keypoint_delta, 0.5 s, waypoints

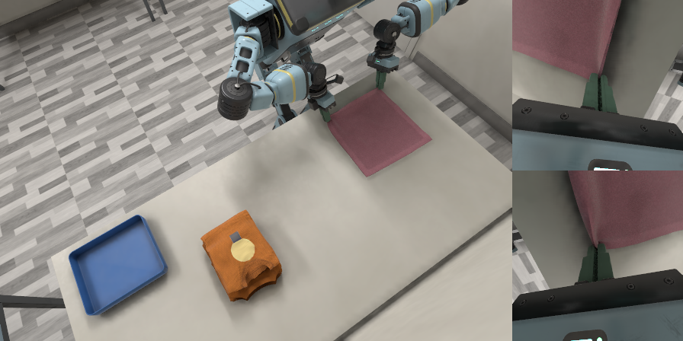R 206 971 677, 33 91 -25, 49 -39 -78, 3. L 433 972 822, 8 91 -41, -48 40 78, 2. Base. Camera 999, -6 90 43, 100 7 0

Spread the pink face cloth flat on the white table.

R498499501478515536513491478 L500499502479516535513491479 B500500500
